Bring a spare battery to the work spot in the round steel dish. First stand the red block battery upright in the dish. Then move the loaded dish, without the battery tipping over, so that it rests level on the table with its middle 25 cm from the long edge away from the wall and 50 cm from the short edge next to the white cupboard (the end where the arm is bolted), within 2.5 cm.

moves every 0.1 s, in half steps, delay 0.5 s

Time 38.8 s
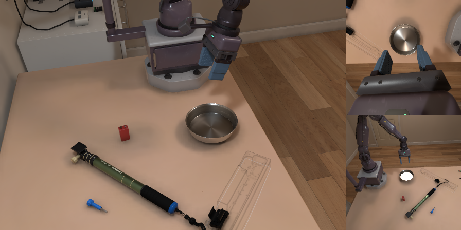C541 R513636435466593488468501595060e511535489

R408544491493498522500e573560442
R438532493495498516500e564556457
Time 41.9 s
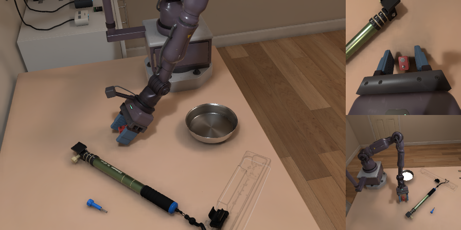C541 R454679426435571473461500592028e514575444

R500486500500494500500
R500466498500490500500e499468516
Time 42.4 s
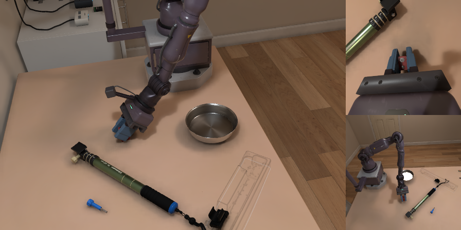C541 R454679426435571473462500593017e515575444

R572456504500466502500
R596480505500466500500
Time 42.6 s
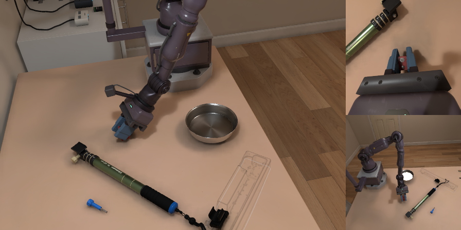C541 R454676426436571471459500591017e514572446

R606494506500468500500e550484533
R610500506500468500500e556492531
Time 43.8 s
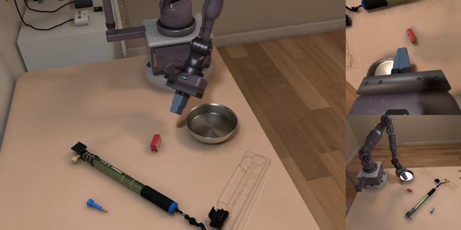C541 R495662429461571441417500556000e531555467

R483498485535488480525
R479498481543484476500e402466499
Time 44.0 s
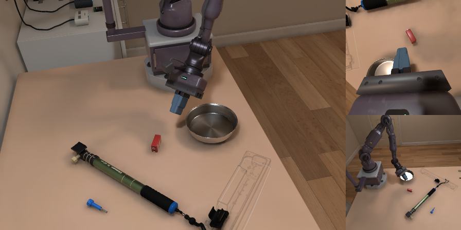C541 R495662429461571441417500556000e530555467

R477498481545484474500e406476495
R477498483547484474500e432494490
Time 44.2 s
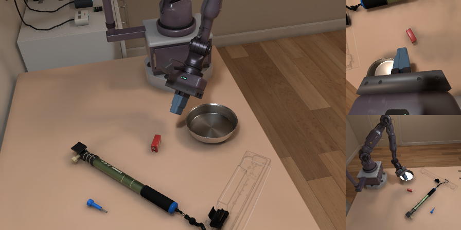C541 R495662428464574444416501555019e528553467

R479500485549484477500e465512478
R481504483549484477500e490528465
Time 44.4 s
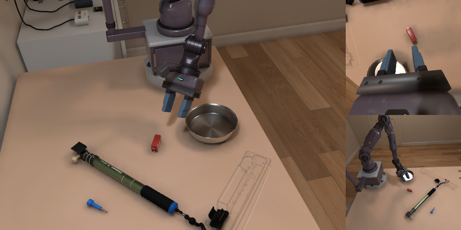C541 R493662427472583452414500551044e520549467

R477504485549484479500e505542452
R477506485549484481500e511556446
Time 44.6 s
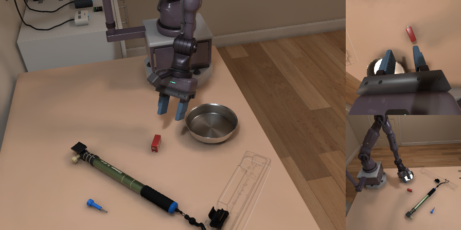C541 R491661425482592465411500546044e510546466

R479506485549484483500e511568441
R481506489545484486500e511570446
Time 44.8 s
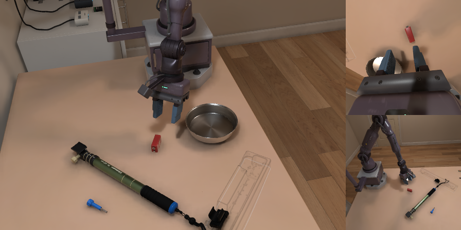C541 R489661423492598482408500540044e505547464

R482504491537488490500e508564456
R488504493526492493500e506550468
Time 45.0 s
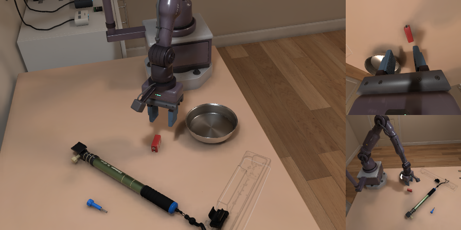C541 R486662421500600500406500535044e506552459

R492502496516496497500e505534480
R496502498508498498500e505518490
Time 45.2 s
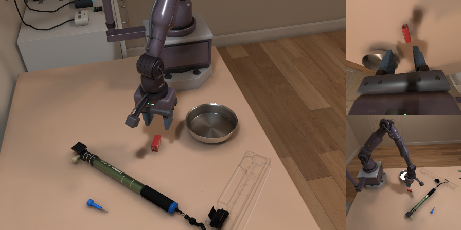C541 R484662419506598518404500529044e507559453

hold
hold
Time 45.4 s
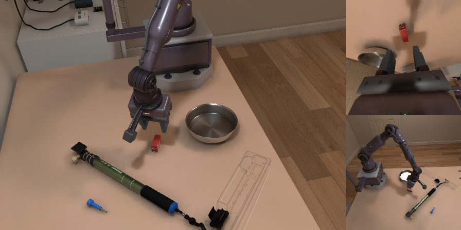C541 R482663418508594532403500524044e508566448

hold
R502516500e508514494
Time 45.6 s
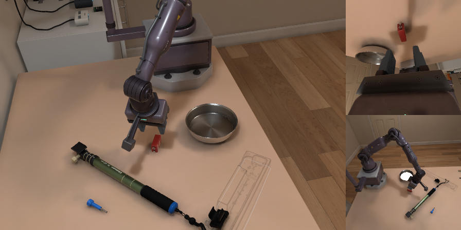C541 R481663417509592538403500523044e508570446

R502536500e515532487
R500554502e509542482
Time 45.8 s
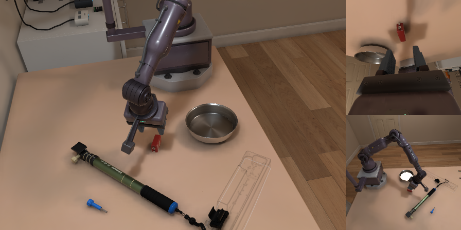C541 R481663417509591540402500522044e509571446

R498560502
R498552502
R500540500
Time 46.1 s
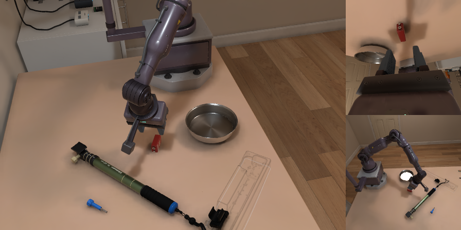C541 R481664417509591539403500522044e509571445

R500530500
R500522500
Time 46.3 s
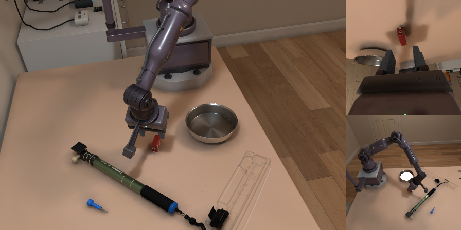C541 R481670417509591540402500522044e511576443

R500512500
hold
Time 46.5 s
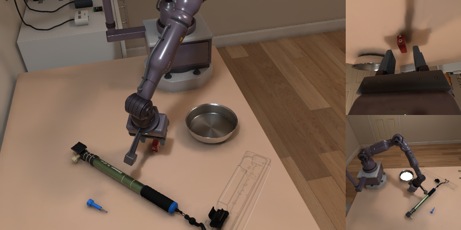C541 R481676418509591540403500522044e510580442

hold
R500500500500500500460
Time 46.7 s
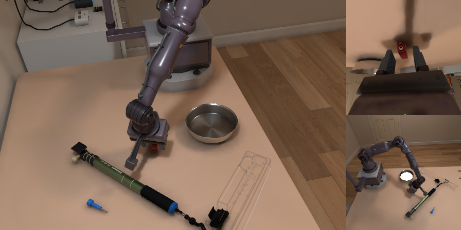C541 R481679418509591540402500522044e510582441

R500500500500500500460
R500500500500500500460
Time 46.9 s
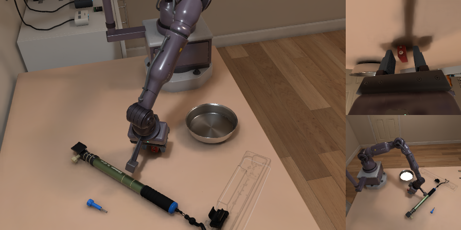C541 R481681418509591540402500522044e509584440

R500500500500500500479
R500496500
R500478498494500502500
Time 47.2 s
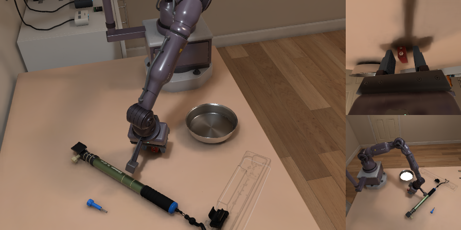C541 R481681418509591540402500522044e509584440

R502454498488500503500
R510430501476500505500
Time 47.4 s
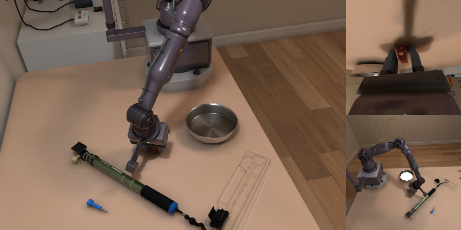C541 R481681418509591540402500522017e509584440

R520418505464500508500
R533432514453502512500
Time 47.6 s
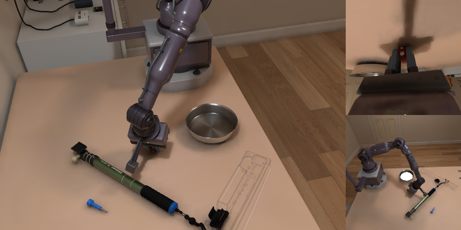C541 R481681418509591540402500522016e509583440

R543456520449502513500
R551474523449502511500
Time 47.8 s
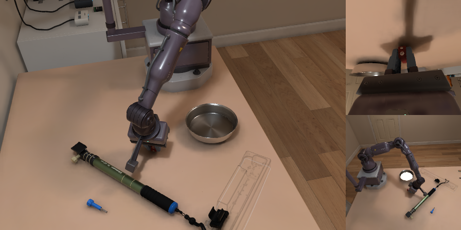C541 R481678417508593537402500522016e511579442

R553484525451502511500
R539492520461502510500
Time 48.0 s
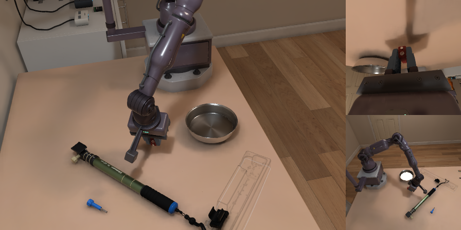C541 R482670417507596527403501522016e514567448

R523496515476500507500
R517500511484500505500
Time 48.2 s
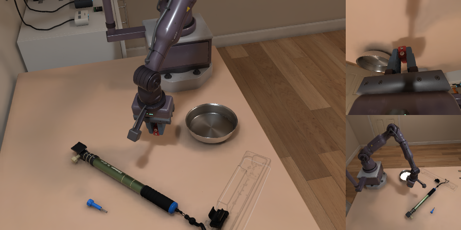C541 R486663419502600508403500523016e517557457

R517498511484500505500
R515496511484500505500
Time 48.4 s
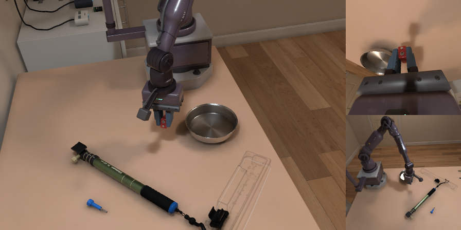C541 R492661422498599489403501523016e516550465

R520492509480500507500
R537490514466502508500
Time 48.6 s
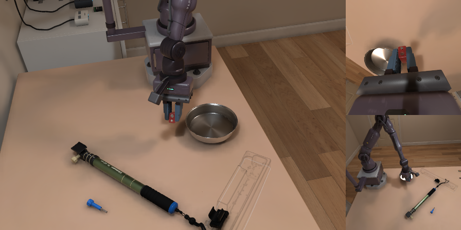C541 R495660424495597477403501524016e512546467

R553486519453504512500
R557484513451514511500
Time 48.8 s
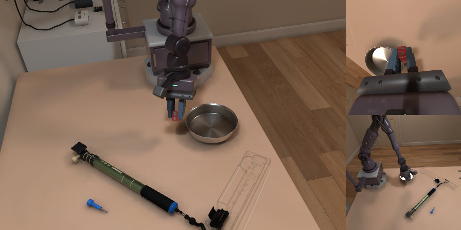C541 R497660425493596471403500524016e504544468

R556486509453522514500
R553488517453522516500
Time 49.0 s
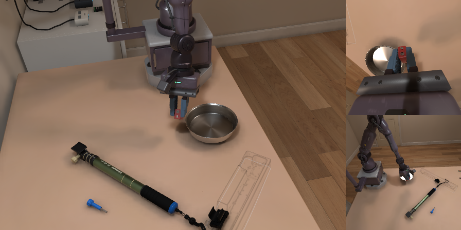C541 R499660426491593465403499524016e496544468

R553490527453514520500
R548502533455500518500
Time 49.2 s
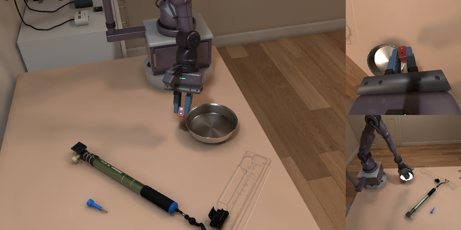C541 R503658428487587453403499525016e493545467

R538514532459486516500
R523526523473480511500
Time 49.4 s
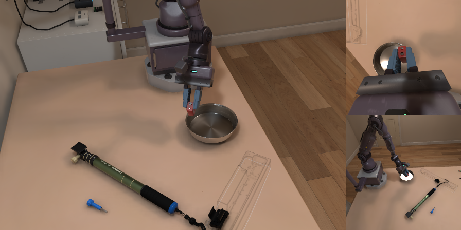C541 R509657430480577439405500531016e499549462

R511530513486480505500
R504520504
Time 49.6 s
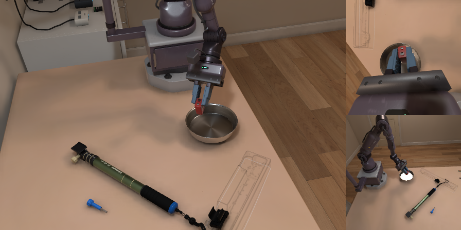C541 R515656432471564429407500538016e510555457

hold
hold
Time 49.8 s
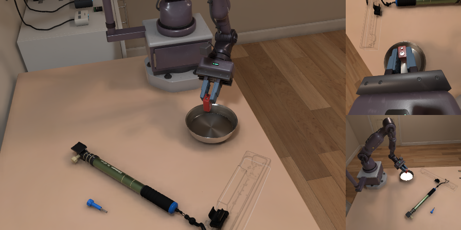C541 R520656436469550419407501536016e521565452

R498500500
hold
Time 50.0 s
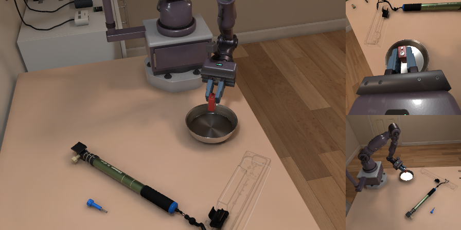C541 R522659438474542413404500529016e526572450

hold
hold
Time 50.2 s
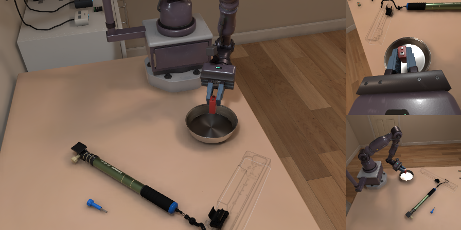C541 R522661438477541412403500526016e527573450

R498500500
hold
hold
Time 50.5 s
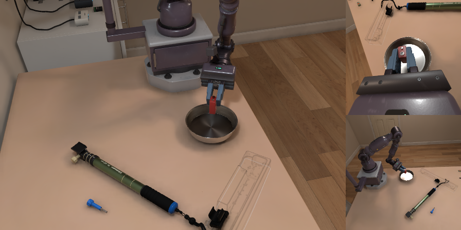C541 R522661438476541412403500526016e527573450

R500504500
R500522500500498500500
R500542500500494500500
R500548500500494500500
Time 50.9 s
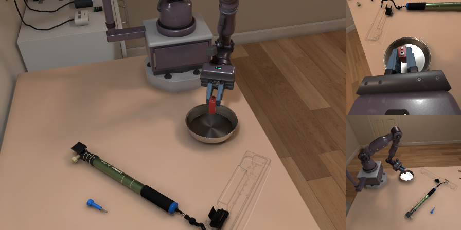C541 R522661438476541412403500526016e526573450

R500544502500496500500
R500526502500498500500
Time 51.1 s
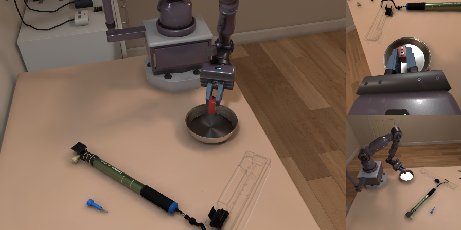C541 R522661438476541412403500526016e526574450

hold
R500500500
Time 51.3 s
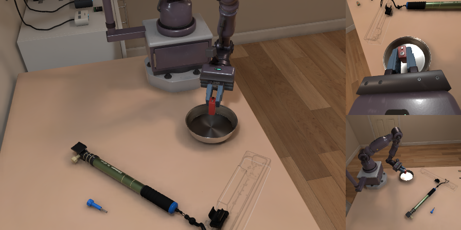C541 R522664438477541412403500525016e528579448

R500500500
hold
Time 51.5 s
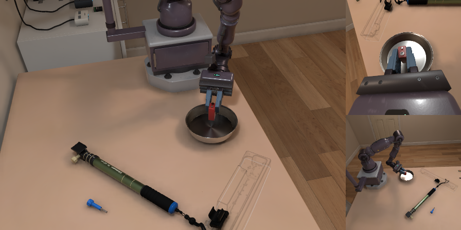C541 R522670438479541411403500523016e530584447

hold
hold
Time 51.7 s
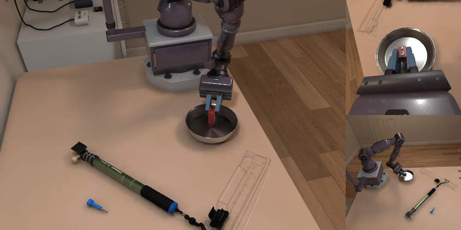C541 R522672438480541411403500522016e530585447

R502500500
hold
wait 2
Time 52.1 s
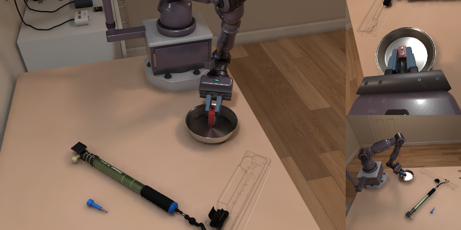C541 R522672438480541411403500522016e530585447

hold
R500504500
R500508500
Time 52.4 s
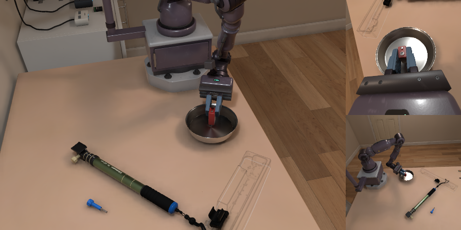C541 R522672438480541411403500522016e530585447

R500508500
R500508500
R500508500
R500500500
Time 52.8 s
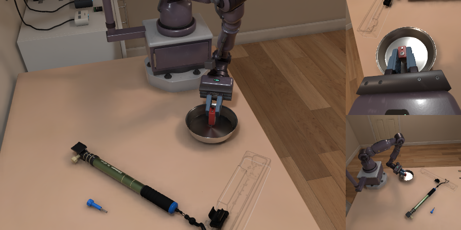C541 R522672438480541411403500522016e531586447

hold
hold
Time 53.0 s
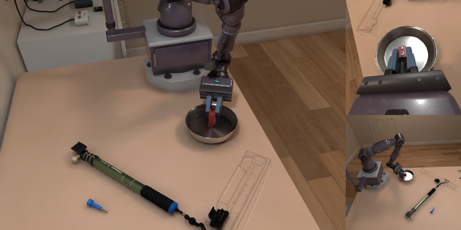C541 R522673438480541411403500522016e531587446

hold
hold
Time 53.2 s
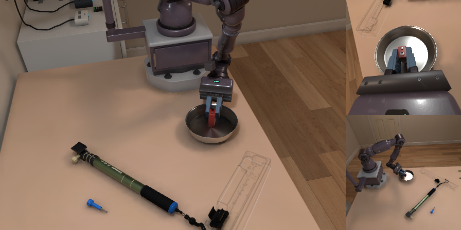C541 R522673438480540411403500522016e531587446

hold
R500500500500500500528
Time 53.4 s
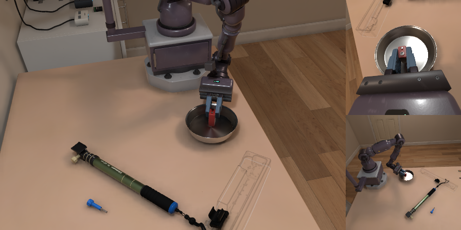C541 R522673438480541411402500522016e531587447

hold
hold
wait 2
